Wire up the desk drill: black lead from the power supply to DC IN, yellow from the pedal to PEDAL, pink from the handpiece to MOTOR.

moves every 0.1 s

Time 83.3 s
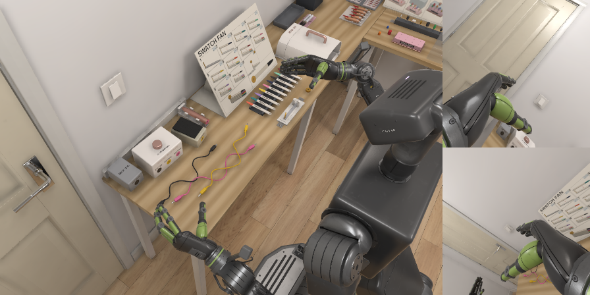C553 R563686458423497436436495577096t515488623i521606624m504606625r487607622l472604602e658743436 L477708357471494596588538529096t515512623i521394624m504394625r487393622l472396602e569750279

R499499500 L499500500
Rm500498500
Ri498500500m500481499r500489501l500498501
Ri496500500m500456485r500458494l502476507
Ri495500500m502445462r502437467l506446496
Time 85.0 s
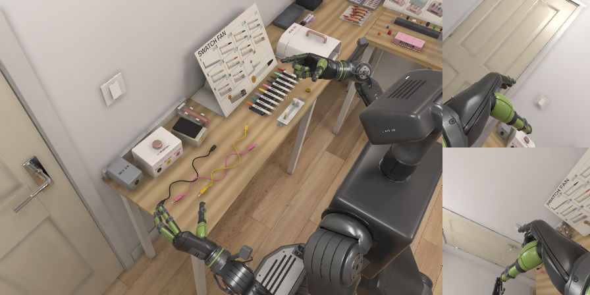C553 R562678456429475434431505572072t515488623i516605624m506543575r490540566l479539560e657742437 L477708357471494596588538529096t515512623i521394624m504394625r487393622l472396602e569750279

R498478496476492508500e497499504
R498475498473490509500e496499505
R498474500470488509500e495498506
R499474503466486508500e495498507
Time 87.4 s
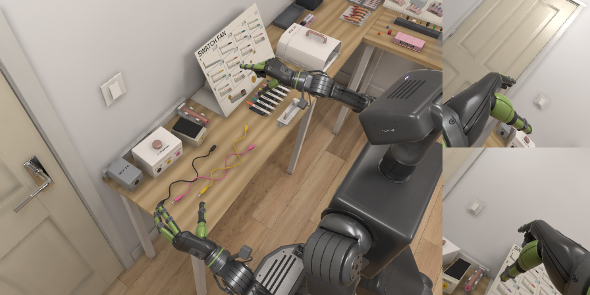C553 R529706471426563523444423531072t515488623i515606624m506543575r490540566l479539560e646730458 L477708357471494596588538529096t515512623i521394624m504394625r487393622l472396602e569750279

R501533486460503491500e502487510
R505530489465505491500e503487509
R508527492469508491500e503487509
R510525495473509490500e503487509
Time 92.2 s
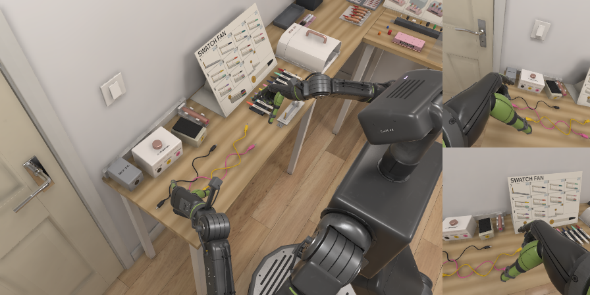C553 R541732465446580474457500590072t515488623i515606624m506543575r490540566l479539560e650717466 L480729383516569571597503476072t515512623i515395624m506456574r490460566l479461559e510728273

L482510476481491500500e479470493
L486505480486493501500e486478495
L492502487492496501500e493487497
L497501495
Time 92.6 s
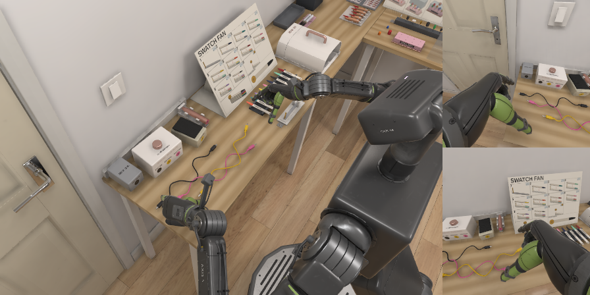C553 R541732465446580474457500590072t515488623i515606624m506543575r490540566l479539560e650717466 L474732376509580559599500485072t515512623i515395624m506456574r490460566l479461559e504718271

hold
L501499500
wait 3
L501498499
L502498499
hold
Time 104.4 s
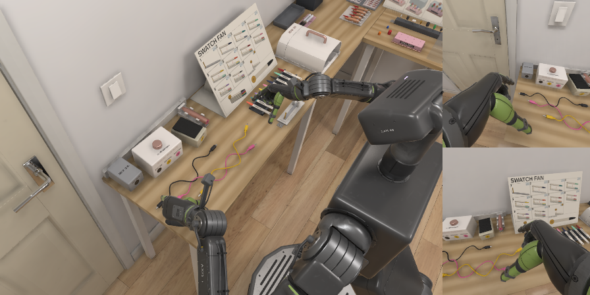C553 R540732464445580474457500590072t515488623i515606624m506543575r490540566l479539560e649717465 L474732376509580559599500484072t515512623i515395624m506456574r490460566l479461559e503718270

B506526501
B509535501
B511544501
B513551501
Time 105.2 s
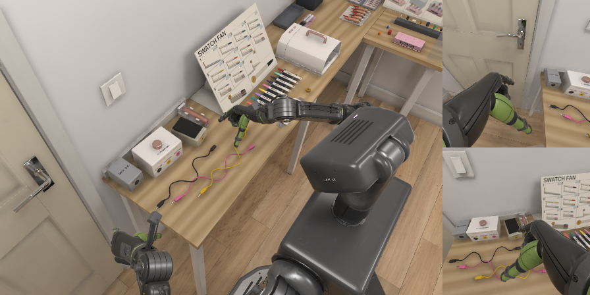C553 R507732437446580474457500590072t515488623i515606624m506543575r490540566l479539560e617717439 L441732348509580559599500485072t515512623i515395624m506456574r490460566l479461559e472718243

B516564502
B515561501
B514557501
B513552501
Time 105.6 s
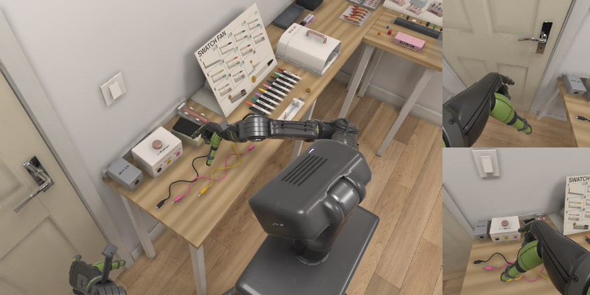C553 R485732419446580474456500590072t515488623i515606624m506543575r490540566l479539560e595717422 L420732330509580560599500485072t515512623i515395624m506456574r490460566l479461559e451718225

B511545501
B509537500
B507528501
B505519501
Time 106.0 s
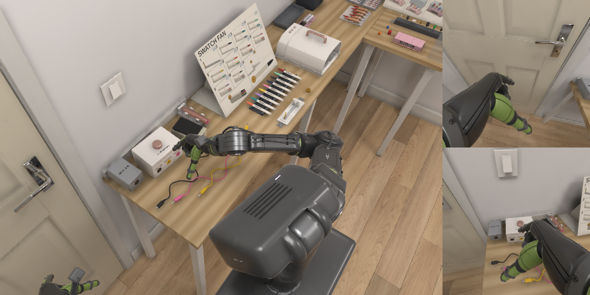C553 R472732408446580474456500590072t515488623i515606624m506543575r490540566l479539560e582717411 L407732318509580560599500485072t515512623i515395624m506456574r490460566l479461559e438718214

B502509500
hold
hold
hold
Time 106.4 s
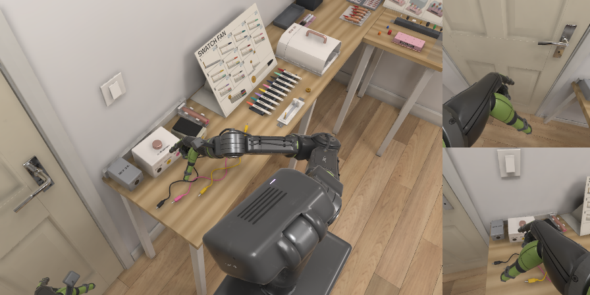C553 R470732407446580474456500590072t515488623i515606624m506543575r490540566l479539560e580717410 L405732317509580560599500485072t515512623i515395624m506456574r490460566l479461559e436718213

hold
hold
hold
hold
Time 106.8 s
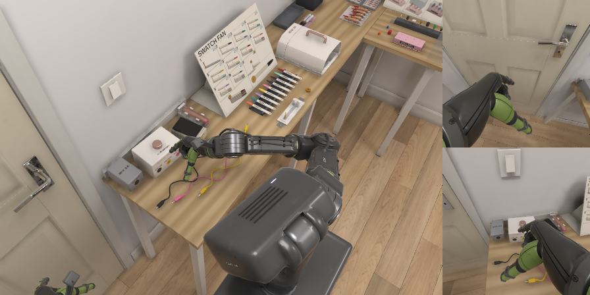C553 R470732407446580474456500590072t515488623i515606624m506543575r490540566l479539560e580717410 L405732317509580560599500486072t515512623i515395624m506456574r490460566l479461559e436718212

hold
hold
hold
hold
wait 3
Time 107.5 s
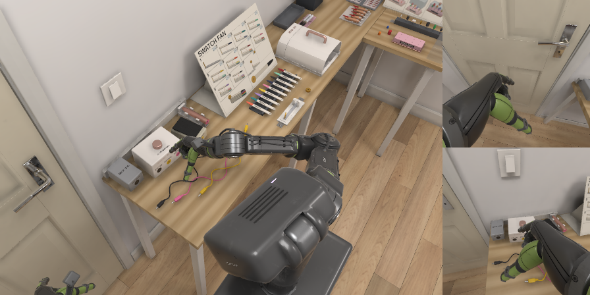C553 R470732407446580473456500590072t515488623i515606624m506543575r490540566l479539560e580717410 L405732317509580559599500486072t515512623i515395624m506456574r490460566l479461559e436718212

R499504499500498500500t500510501i500490501 Lt500490502i500516502
R497510499500495500500t500512501i500489501 Lt500488502i500517502
R494518498500492500500t500514501i500486501 Lt500487501i500515501
R492526497500489500500t500512500i500487500 Lt500490500i500511500
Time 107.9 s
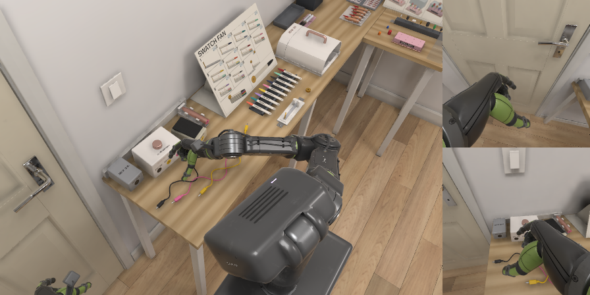C553 R469736406448580470450500587054t515500624i516594625m506543575r490540566l479539560e580718409 L405732317509580559599500486052t515501625i515411626m506456574r490460566l479461559e436718212

R490533496500485500500t500513500i500486500 Lt500491500i500511500
R489537497500483500500t500513500i500488500 Lt500490500i500511500
R488537497500483501500t500512500i500488500 Lt500490500i500511500
R489534497500484501500t500510500i500489500 Lt500491500i500506500
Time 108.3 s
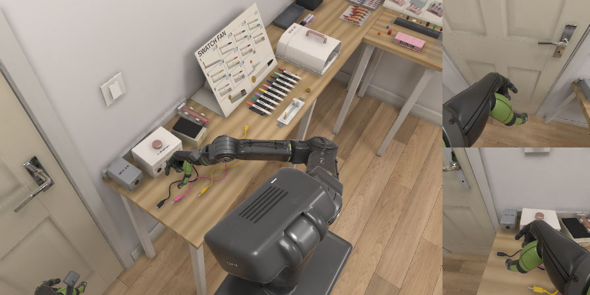C553 R464752405457580458431501572030t515515624i516577625m506543575r490540566l479539560e579721408 L405732317509580559599500486033t515489625i515424626m506456574r490460566l479461559e436718212

R491528497501487500500t500509500i500495500 Lt500491500i500506500
R493521498501491500500t500502500i500496500 Lt500491500
R496513498500495500500t500503500i499498500 Lt500498499i500507499
R499506498i500497500l500500499 Lt501486497i502517496m500500498r500500498l500500498
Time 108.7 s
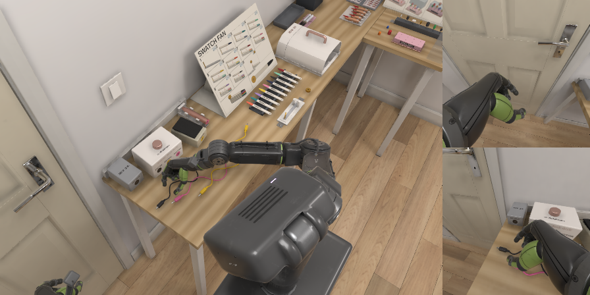C553 R461762403463580452421500562020t515522624i516571625m506543575r490540566l479539560e575723408 L405732318509580559599500486020t515479625i515431626m506456574r490460566l479461559e436718212

R500501499t501512497i501488497m500500498r500501498l500500498 Lt500496499i500504499m499500500r500500499l500501500
Rt500504499i500495499m500500499r500501500l500500499 Lt501487498i501508498m500500498r500500498l500500499
Rt500499500i499502500m500500501l500500501 Lt499503501i498490502m500500501r500500501l500500501
Rm500500501r500500501l500500501
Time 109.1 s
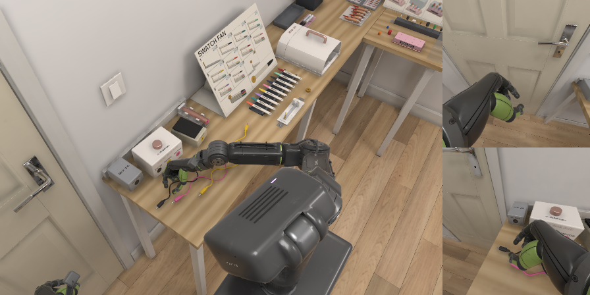C553 R461763403463580452421500561012t515527623i516565624m506543574r490541566l479539559e575723408 L405732317509580559599500486006t516470623i516439624m506456573r490460565l478461559e436718212

Ri499504501
Li500497500
R502499499 Li500499500
Ll501500500
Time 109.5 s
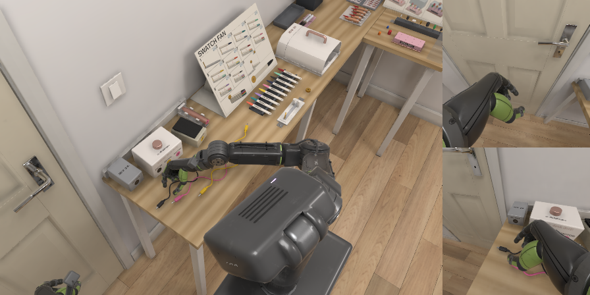C553 R461763403463580452421500562017t515524624i515569625m506543574r490541566l478539560e575723408 L405732317509580559599500486016t515475624i515431625m506456574r490460566l478461559e436718212

hold
hold
R499501498
R495505495
R491510492
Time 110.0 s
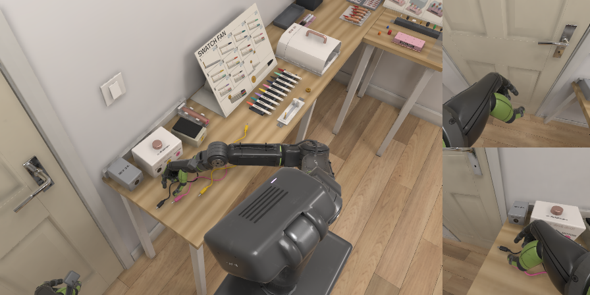C553 R460764402463580452421500562017t515524624i515569625m506543574r490541566l478539560e574725407 L405732317509580559599500486017t515476624i515431625m506456574r490460566l479461559e436718212

R488514489
R487516489
R489516490
R493513493
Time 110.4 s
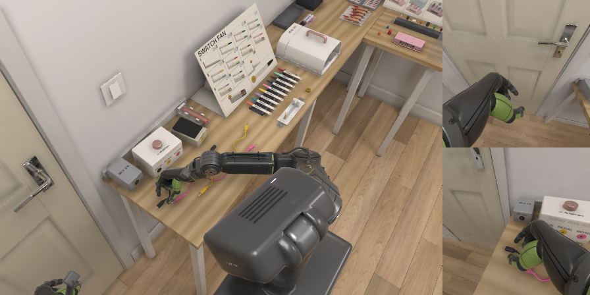C553 R455771398463580452421500561017t515524624i515569625m506543574r490541566l478539560e568731404 L405732317509580559599500486017t515476624i515431625m506456574r490460566l479461559e436718212

R497511496
R500507498
R501505499
hold
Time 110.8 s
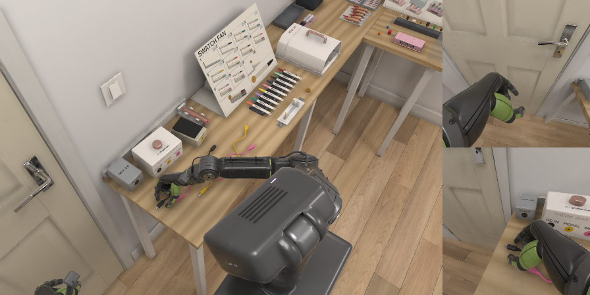C553 R454774397463580452421500562017t515524624i515569625m506543574r490541566l478539560e567733402 L405732317509580560599500486017t515476624i515431625m506456574r490460566l479461559e436718212

R500501499
hold
hold
hold
R501500500
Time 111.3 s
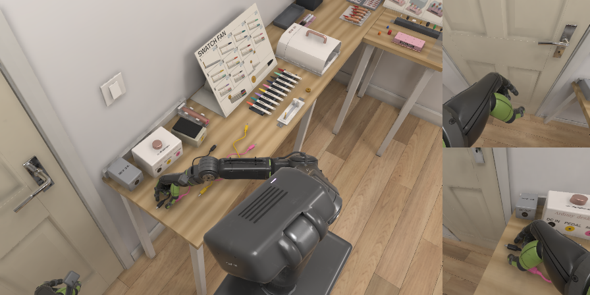C553 R453775397463580452421500562017t515524624i515569625m506543574r490541566l478539560e567733402 L405732317509580560599500485017t515476624i515431625m506456574r490460566l479461559e436718212

R500501500
R499501500
R499501500
hold
Ri500501500
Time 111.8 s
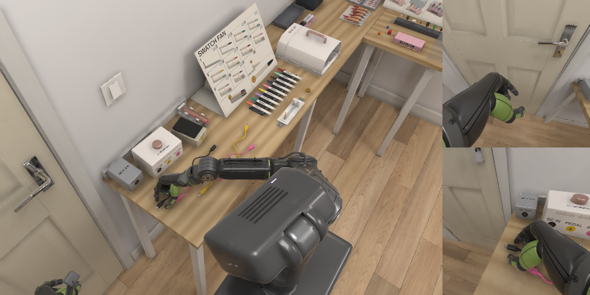C553 R453776397463580452421500562017t516524624i515569625m506543574r490541566l478539560e567733402 L405732317509580560599500486017t515476624i515431625m506456574r490460566l479461559e436718212

hold
Ri500502500
Rt499504500i500497500
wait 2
Rt499504500i500496500
Rt499504500i500496500
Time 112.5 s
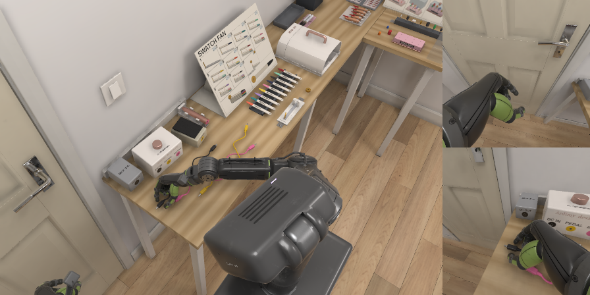C553 R453776397463580452421500562012t516527624i516566625m506543574r490541566l478539560e566733402 L405732317509580560599500486017t515476624i515431625m506456574r490460566l479461559e436718212

Rt499504500i500496500
Rt499504500i500495500
Rt499504500i500495500
Rt499505500i500495500
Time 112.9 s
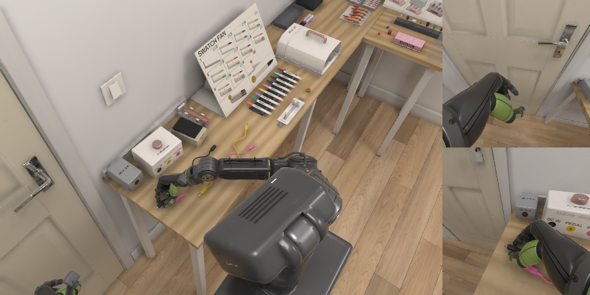C553 R453776397463580452421500562006t516531625i516561626m506543574r490541566l478539560e566733402 L405732317509580560599500486017t515476624i515431625m506456574r490460566l479461559e436718212

Rt499505500i501495500
Rt499505500i501495500
Rt499502499i500498499
Rt499508497i501492497m500500499r500500499l501500499
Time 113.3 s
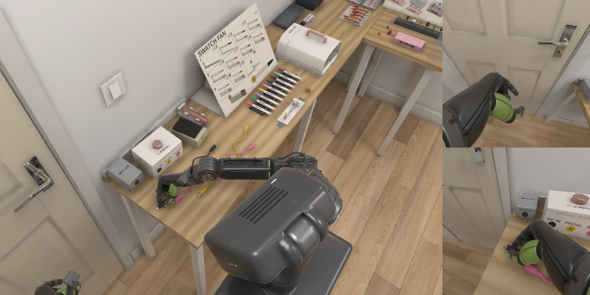C553 R453776397463580452421500562002t517534625i516558626m506543574r490541566l478539560e566733402 L405732317509580560599500485017t515476624i515431625m506456574r490460566l479461559e436718212

Rt500514495i502486495m500500497r500500497l501500497
Rt500518493i503484493
Rt500517494m500500497r500500497l501500497
Rt500518494i502484493m500500497r500500497l501501497
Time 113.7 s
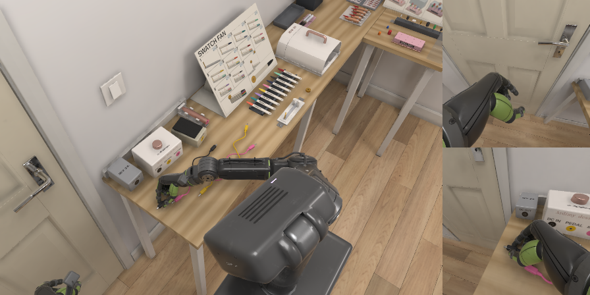C553 R453776397463580452421500562000t517535624i517556625m506543571r490540563l479539557e566733402 L405732317509580560599500486017t515476624i515431625m506456574r490460566l479461559e436718212

Ri502484494m500500497
Rt500517494m500500497r500500497l500500498
Rm500500497r500500497l500500498
R501497500500501500500
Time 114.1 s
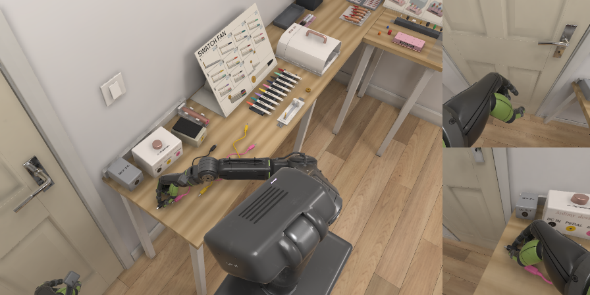C553 R453776397463580452421500562000t516535624i516556625m506544567r490540559l479540553e566733402 L405732317509580560599500486017t515476624i515431625m506456574r490460566l479461559e436718212

R500493500500503500500m500500497r500501497l500501498
R499488500500506501500t501514495i503486494m500500497
R499485499500509500500t501509498i502491497
R499485500500513500500t501507498i501493497m500501498r500501499l500501499
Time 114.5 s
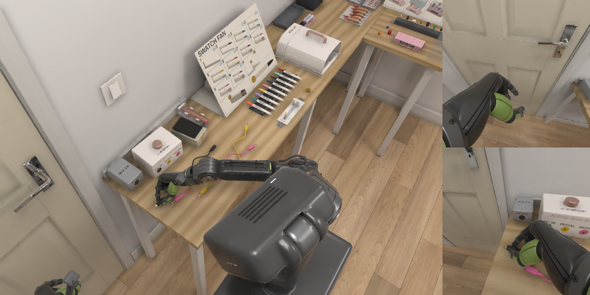C553 R452771398458580457428500570001t516535624i517557625m506544564r490541557l479541552e567735400 L405732317509580560599500485017t515476624i515431625m506456574r490460566l479461559e436718212

R498485501500516500500r499502499
R498488502500518500500t501509497i501492497
R497489502501519500500t501511497i501490497e491516483
R497490502501519500500t501512496i502488496
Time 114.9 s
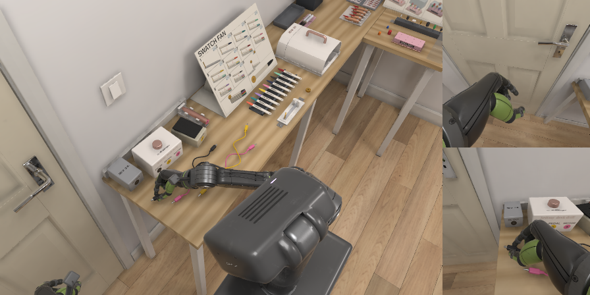C553 R450766399448580470450500586001t516535624i516557625m506545563r490543556l478541551e565742393 L405732317509580559599500486017t515476624i515431625m506456574r490460566l479461559e436718212

R497492501500519500500t501513496i502486495
R496496501500518500500t502515495i503484494
R496499501500518500500t502516494i503483493
R496500501500519500500
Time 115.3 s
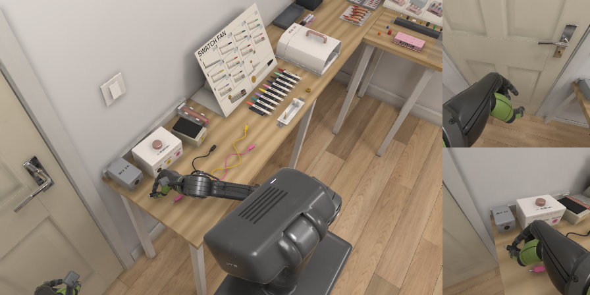C553 R448765401442580485476501597000t516535624i517557625m506545563r490543556l478541551e558748384 L405732317509580559599500486017t515476624i515431625m506456574r490460566l479461559e436718212

R497500502501519500500t502515495i502485494
R496501502501518500500t502516494i502483493
R496501501500518500500
R496501501500519500500t502514496i501485495e477505483
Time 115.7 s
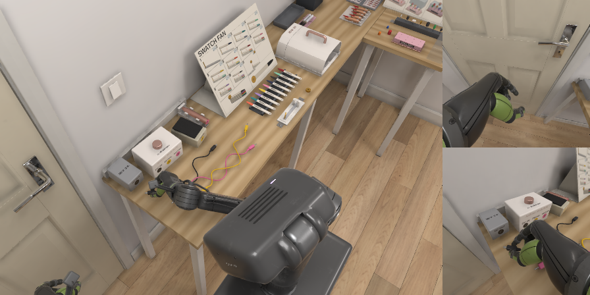C553 R446766402440580502503500600000t516536624i518557625m506545563r490543556l478541551e548753374 L405732317509580560599500486017t515476624i515431625m506456574r490460566l479461559e436718212

R496500501500519500500t502515495i500484494e477500491
R496500502500518500500t502510497i500488496e476497497
R496501502500518500500t502507498i501492497e475495499
R495502503500519500500e474494499
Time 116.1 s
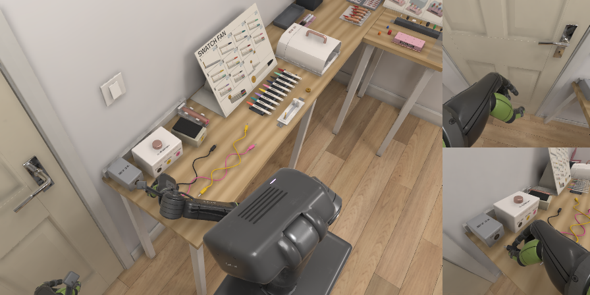C553 R444766404443580518531500595001t517535624i516557626m506545563r490543556l478541551e538752372 L405732317509580560599500486017t515476624i515431625m506456574r490460566l479461559e436718212

R494502504501519500500e473494494
R493505504500518500500e472495489
R492507504500517500500
R492507505500515500500
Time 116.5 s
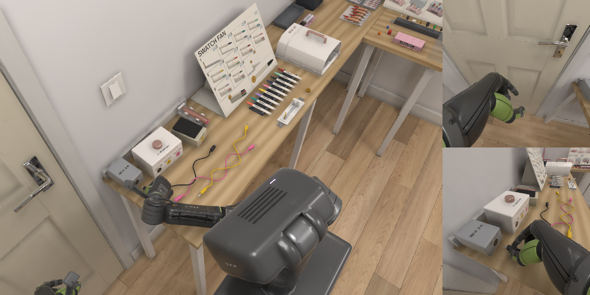C553 R441769406449580533555500584001t517535624i516557626m506545563r490543556l478541551e527750368 L405732317509580560599500486017t515476624i515431625m506456574r490460566l479461559e436718212

R492506505500511500500
R494504505500507500500
R496502504500504500500
hold
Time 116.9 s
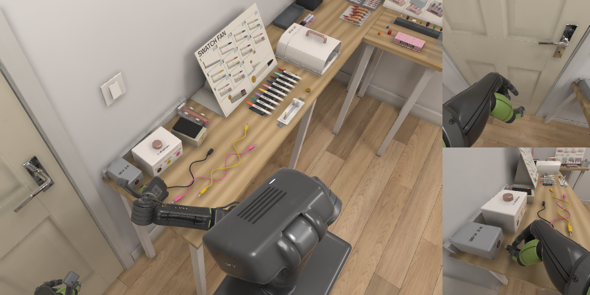C553 R438771408453580538563500578001t517535624i516557626m506545563r490543556l478541551e520747366 L405732317509580560599500486017t515476624i515431625m506456574r490460566l479461559e436718212

R500499501
hold
hold
hold
hold
hold
R501499501
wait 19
R500499501
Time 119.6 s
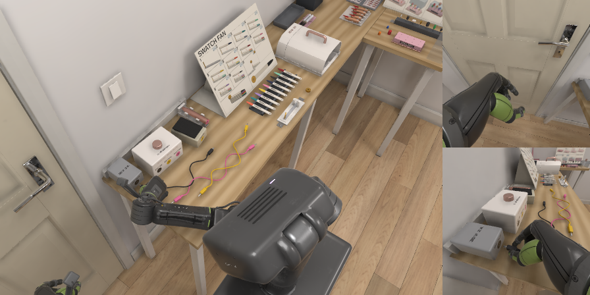C553 R438771408453580538562500578001t517535624i516557626m506545563r490543556l478541551e519747366 L405732317509580560599500486017t515476624i515431625m506456574r490460566l479461559e436718212

R499500503
R497500504500501500500
R497499504
R497499504
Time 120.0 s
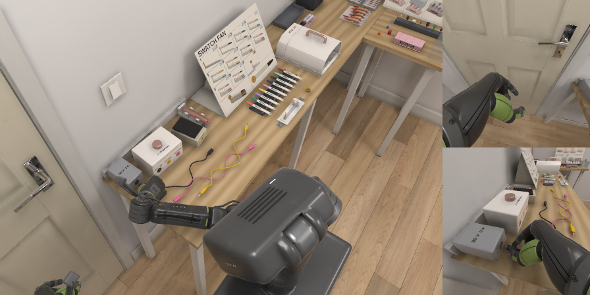C553 R436771410454580538563500578001t517535624i516557626m506545563r490543556l478541551e518746366 L405732317509580560599500486017t515476624i515431625m506456574r490460566l479461559e436718212

R497499504
R497499503
R498498503
R498498502t500508498i501491497
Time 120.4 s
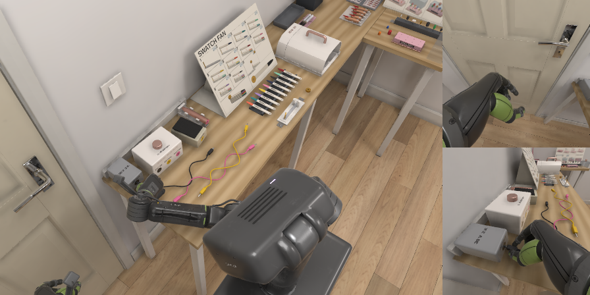C553 R435771411454580538563500578001t517535624i516557626m506545563r490543556l478541551e516745367 L405732317509580560599500486017t515476624i515431625m506456574r490460566l479461559e436718212

R498499502t501510497i502489496
Rt502512496i502487495
Rt503513496i503486495
Rt503515495i503484494
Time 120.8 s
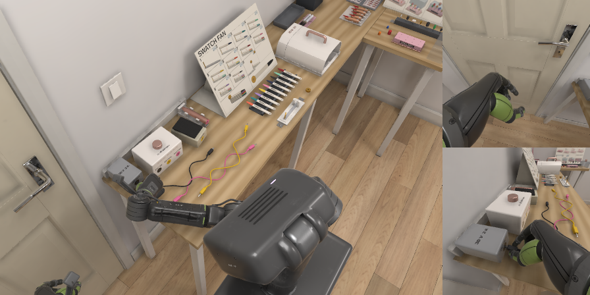C553 R435771411454580538563500577001t516535624i516557625m506545563r490543556l478541551e516745367 L405732317509580560599500485017t515476624i515431625m506456574r490460566l479461559e436718212

Rt503516494i503483493
hold
hold
R498498502t503516495e497497504
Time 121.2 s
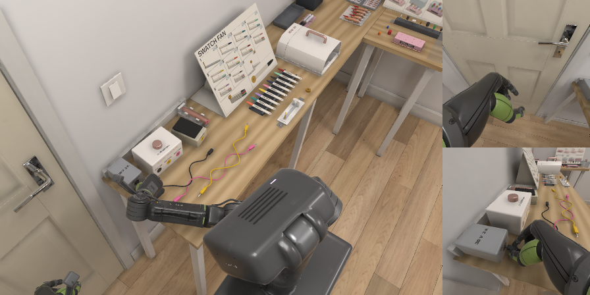C553 R434771411454580538563500578000t516536624i516557625m506545563r490543556l478541551e516745367 L405732317509580560599500485017t515476624i515431625m506456574r490460566l479461559e436718212

R497498502500501501500e495495507
R496498503500502501500e494494507
R496499503e494494505
R496499503500501500500e495495504
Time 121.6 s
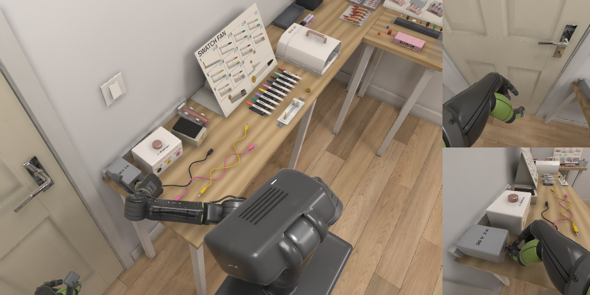C553 R434771412454580539565500576000t515536624i516557625m506545563r490543556l478541551e514743369 L405732317509580560599500485017t515476624i515431625m506456574r490460566l479461559e436718212

hold
hold
hold
R497499504500501501500t506523490i505475488
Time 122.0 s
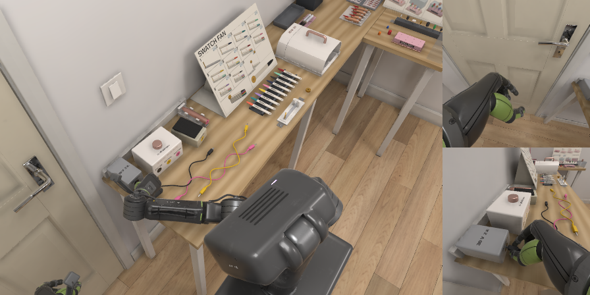C553 R433771412455580539565500576000t515536624i516557625m506545563r490543556l478541551e514743370 L405732317509580560599500485017t515476624i515431625m506456574r490460566l479461559e436718212

R496500504500502501500t507528487i506471485
R495500503i506470485
R494500502e495495503
Rt508527488e495494506
